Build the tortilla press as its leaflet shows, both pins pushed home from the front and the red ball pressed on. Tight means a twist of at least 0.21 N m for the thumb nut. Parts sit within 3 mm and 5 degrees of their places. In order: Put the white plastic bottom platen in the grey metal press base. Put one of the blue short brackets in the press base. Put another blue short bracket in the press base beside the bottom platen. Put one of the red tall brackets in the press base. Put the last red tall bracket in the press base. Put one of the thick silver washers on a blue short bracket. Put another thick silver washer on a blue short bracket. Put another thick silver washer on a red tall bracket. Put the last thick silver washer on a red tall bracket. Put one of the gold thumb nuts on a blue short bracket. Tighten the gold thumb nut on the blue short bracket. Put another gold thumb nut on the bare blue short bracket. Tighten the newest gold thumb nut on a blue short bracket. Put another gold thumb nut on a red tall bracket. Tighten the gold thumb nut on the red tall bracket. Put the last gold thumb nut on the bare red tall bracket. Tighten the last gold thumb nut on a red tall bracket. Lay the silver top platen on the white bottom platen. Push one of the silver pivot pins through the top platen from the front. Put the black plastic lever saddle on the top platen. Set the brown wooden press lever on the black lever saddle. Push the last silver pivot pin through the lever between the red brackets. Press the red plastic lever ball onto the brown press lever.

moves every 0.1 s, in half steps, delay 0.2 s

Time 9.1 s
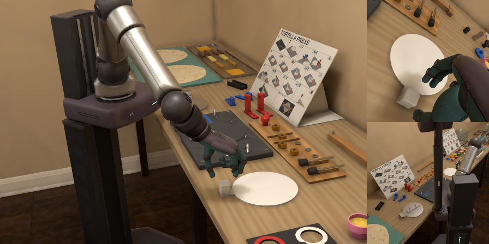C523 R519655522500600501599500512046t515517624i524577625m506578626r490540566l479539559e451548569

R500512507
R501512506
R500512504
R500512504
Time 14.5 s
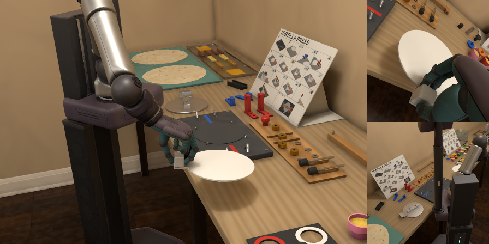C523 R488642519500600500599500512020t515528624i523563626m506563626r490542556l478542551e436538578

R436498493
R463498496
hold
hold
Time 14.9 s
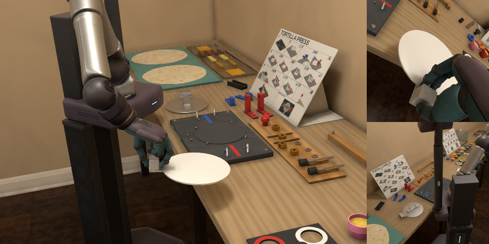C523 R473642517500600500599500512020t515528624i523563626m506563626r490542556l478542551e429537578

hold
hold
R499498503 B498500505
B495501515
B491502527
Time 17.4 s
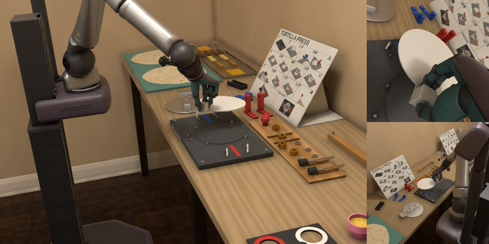C523 R508641616500600500556500583020t515527624i523563626m506563625r490543556l478542551e433537623

hold
hold
hold
hold
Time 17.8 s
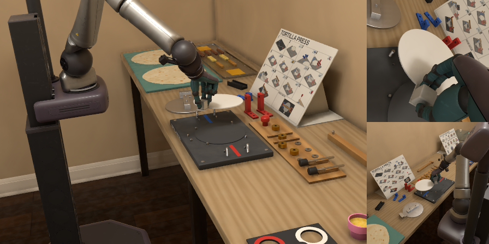C523 R508642620500600500553500585020t515527624i523563626m506563625r490543556l478542551e433537625

hold
R498496501e496504505
Re492510507
Re490516510
Re488520511
Re486524512
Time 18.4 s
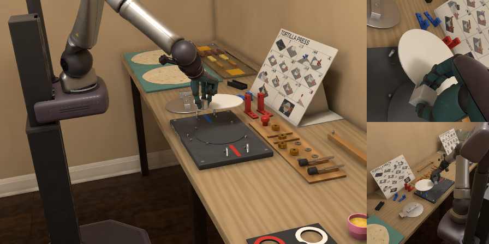C523 R508642620500600500553500585020t515527624i523563626m506563625r490543556l478542551e432538625

Re485528513
Re483532514
Re481534515
Re481536515
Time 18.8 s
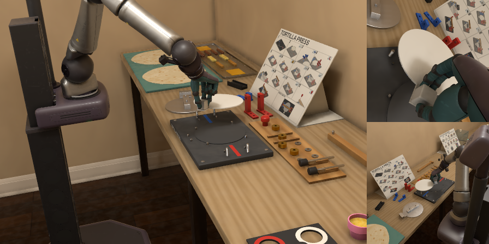C523 R508642620501600500553500585020t515527624i523563626m506563625r490543556l478542551e430542627

Re483538514
R497496499e483538514
Re485540513
Re485540513
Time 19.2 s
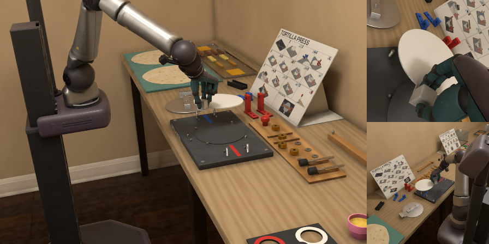C523 R508641620501600500553500585020t515527624i523563626m506563625r490543556l478542551e427548630

Ri499488496e486540512
Re488536511
R498498501e492532509
R498500501e492526507
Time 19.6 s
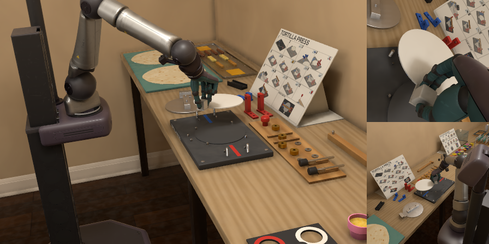C523 R508641620500600500553500585020t515527624i523563626m506563625r490543556l478542551e425555632

Re494522506
hold
hold
hold
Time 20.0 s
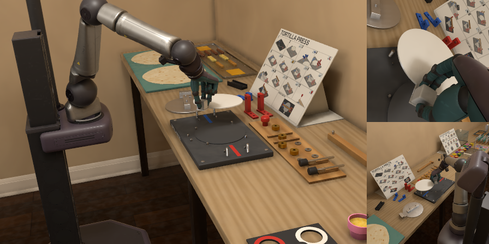C523 R508641620500600500553500585020t515527624i524563626m506563625r490543556l478542551e423560634

hold
R487502489502512499500
R478504478503524498500
R467506466505540497500
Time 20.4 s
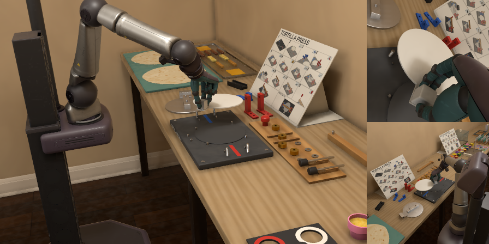C523 R508641620500600500553500585020t515527624i524563626m506563625r490543556l478542551e423561634

R463508464505548497500
R461508460504556495500
R461508460504558495500
R461510460504560495500
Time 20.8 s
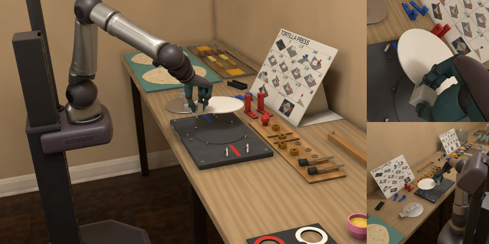C523 R503643615502600502571497570020t515527624i524563626m506563625r490543556l478542551e419558636

R463514464504558495500
R470524471504552495500
R478534482501542495500
R489540493501526497500
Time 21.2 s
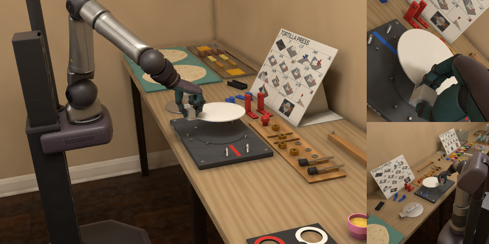C523 R496646607506600503592493538020t515527624i524563626m506563625r490543556l478542551e410555642

R495538496
R499526498
hold
Rt503520494m499487493
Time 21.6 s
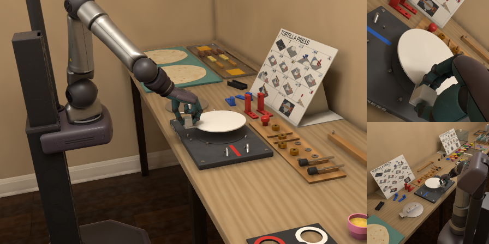C523 R495652606507600503596492527020t515527624i524563626m506563625r490543556l478542551e410555643

hold
hold
R498500501
R498504501
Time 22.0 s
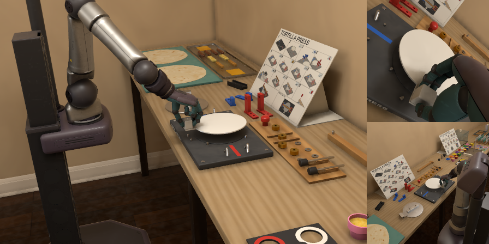C523 R495653606507600503596492527020t516527624i524563626m506562625r490543556l478542551e410555642

R498510501
R500512500
R500512500499502498500t501520494m500489494
R498512501
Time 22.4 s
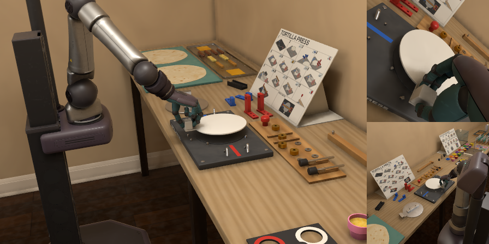C523 R495654606507600503596492527020t516527624i524563626m506562625r490543556l478542551e411555641

R497512499
R497512499
R499512498
R498512501
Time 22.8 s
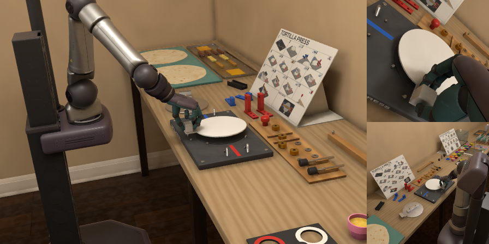C523 R495656606507600502596492526020t515527624i524563626m506563625r490543556l478542551e411555641

R498512501
R498512501
R500512500
R500512500
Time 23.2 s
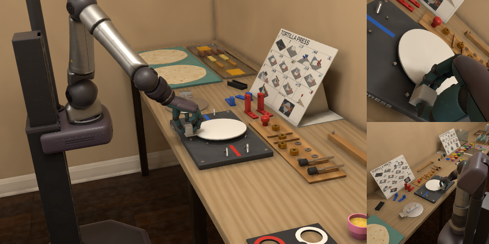C523 R495659606507600502596492526020t515527624i524563626m506563625r490543556l478542551e412556639

R498508501
R498504501
hold
hold
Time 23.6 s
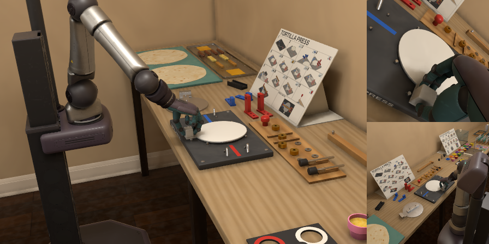C523 R495661606507600502596492526020t515527624i524563626m506563625r490543556l478542551e413556638

hold
R498486501
R498474501
R498462501
R498456501
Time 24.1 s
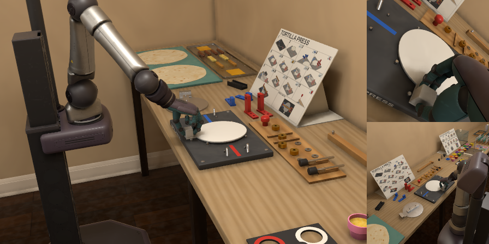C523 R495660606507600502596492526020t515527624i524563626m506563625r490543556l478542551e413556638

R499458498
R498464501
R498478501
hold
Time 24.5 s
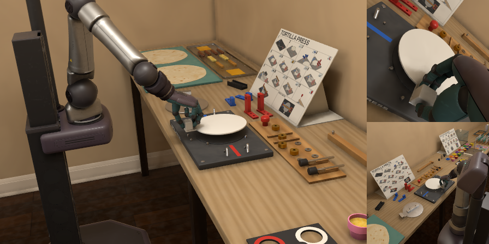C523 R495653606507600502596492526020t515527624i524563626m506563625r490543556l478542551e411555642

hold
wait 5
R500500500
hold
hold
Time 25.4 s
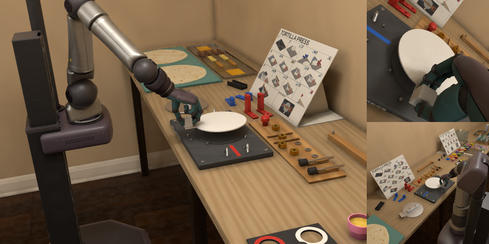C523 R495652606507600502596492526020t515527624i524563626m506563625r490543556l478542551e410555643

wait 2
R497502499
R497506499
R497510499503498501500
R500512500
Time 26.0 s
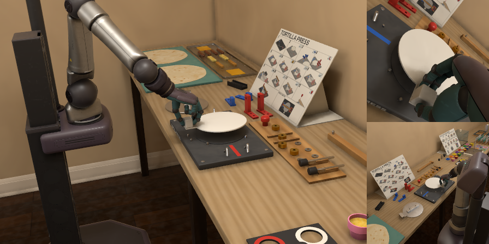C523 R495652606507600502596492526020t515527624i524563626m506563625r490543556l478542551e410555643

R500512500
R499512498501500502500
R497512499
R497510499501498502500
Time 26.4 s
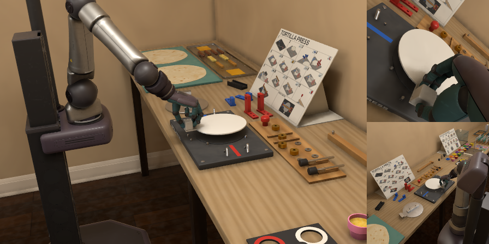C523 R495654606507600503596493527020t515527624i524563626m506563625r490543556l478542551e411555641

R498510501
R498510501503498501500
R498512501
R499512498
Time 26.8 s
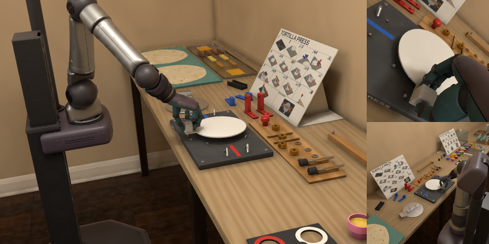C523 R495656606505600504596494528020t515527624i524563626m506563625r490543556l478542551e412556640

R499512498
R498512501
R498512501
R498510501
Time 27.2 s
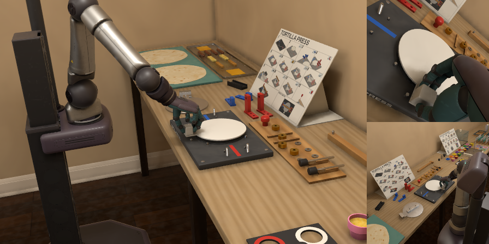C523 R495659606505600505596494528020t515527624i524563626m506563625r490543556l478542551e414557638

hold
R498502501
R498500501
hold
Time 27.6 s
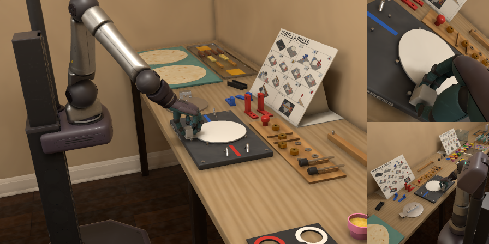C523 R495661606505600505596494528020t515527624i524563626m506563625r490543556l478542551e414557637

Rt501520494m499489495
Rt500515496i499491497m500492497
Rt500505499i500497499m500497499
Rt500499500i500501500m500501500
Rt500497500i500503500m500503500
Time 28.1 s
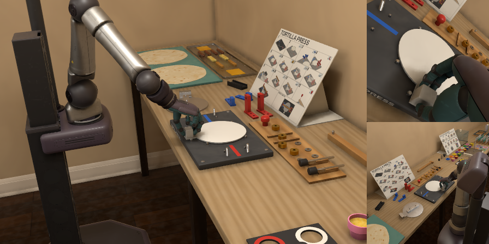C523 R495661606505600505596494528021t515527624i524563626m506563625r490543556l478542551e414557637

Rt500495500i500505500m500505500
Rt500488500i499515500m500513500r500499502l501498502
Rt500492500i500512500m500511500r500498506l500499503
Rr500499504l500498506
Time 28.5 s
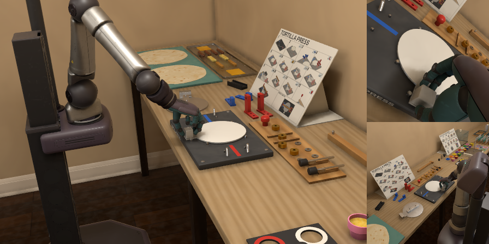C523 R495661606505600505596494528030t515523624i524567626m506567625r490543556l478542551e414557637

Ri500501500r500499503
Rr500500502l500500503
Rl501500502
Rr500500502
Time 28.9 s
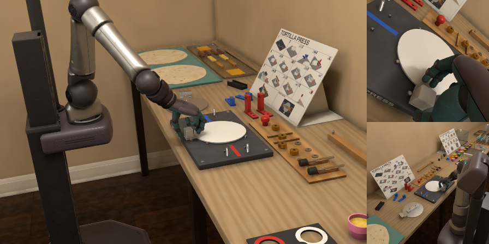C523 R495661606505600505596494528046t515516624i524577626m506577625r490541562l478539557e414557637

Rr500500502
Rr500500502l500500501
Rt500501500r500500502
hold
R497496499r500499501
R498476501
R502450503
R517430525498498501500
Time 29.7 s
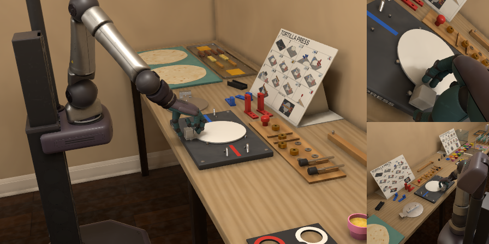C523 R495661606505600505596494528046t515516624i524577626m506577625r490540566l478539559e414557637

R534426552498494501500t500505500i500494499m500495500
R558448589498490501500
R574472614498486501500i500495500m500495500
R583492630499484503500i500499500m500499500
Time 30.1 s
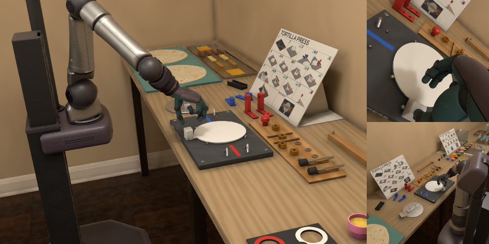C523 R499650611504600504595494530041t515519624i524574625m506575625r490540566l479539559e411555642

R586498635498482501500t501509499i499496500m500496499r500500499l500500499
R587498632498482501500t500502500i500498500m500498500r499500500l501500500
R586498635498482501500t501509498i500495499m500495498r500501498l501500499
R585498633497482502500t499497501i500502501m500502501r500500501l500500501
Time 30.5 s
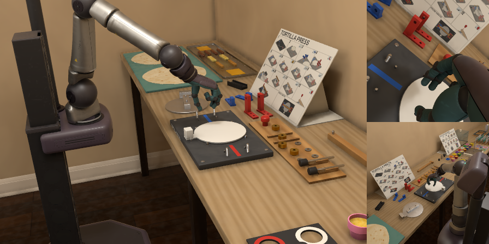C523 R513648633503600504592496539030t515525624i523570625m506570625r490540565l478539559e415555646

R586500635497482502500i500503501
R585498633498482501500i500503500m500503501
R587498632498482501500
R587498632497482499500t500499500
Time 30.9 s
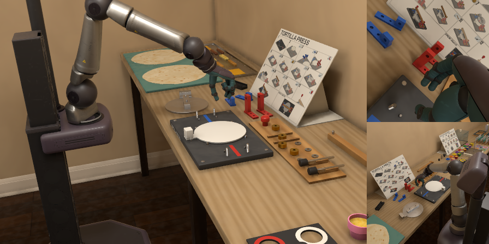C523 R528648656501600502587498549032t515524624i523571626m506571625r490540566l478539559e425558648

R584498632497484499500
R581498626497484499500
R576498618499486498500
R566498603500488500500
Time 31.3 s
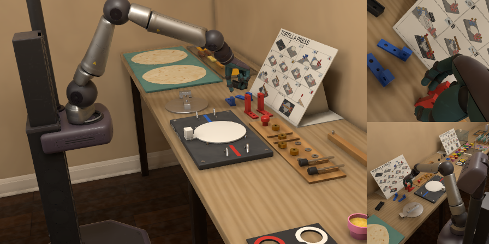C523 R544648679500600501582500558033t515523625i523571625m506571625r490540566l478539560e439564653

R554500587500492500500
R536508560500494500500
R523516535
R510516513
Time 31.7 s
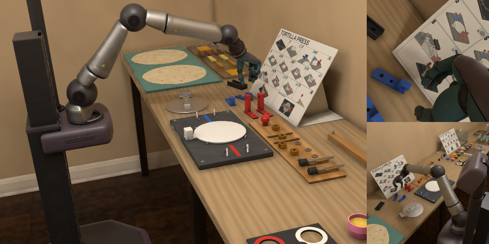C523 R555648696499600500578501563033t515523625i524571625m506571625r490540566l478539560e451572661

hold
hold
R497498499
hold
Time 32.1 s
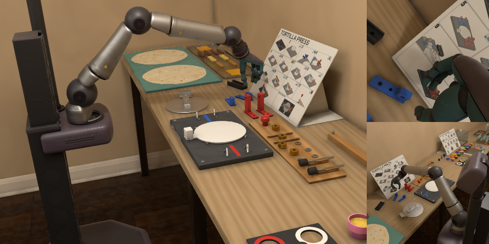C523 R557650699499600500577501564033t515523625i524571625m506571625r490540566l478539560e455575663

hold
hold
hold
R498498497
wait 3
R498516513500498500500
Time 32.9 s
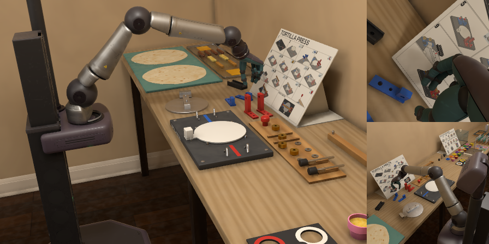C523 R557650699499600500577500564033t515523625i524571625m506571625r490540566l478539560e454575663

R496534525
R496556530499496498500
R497564523
R496560514
R497546506
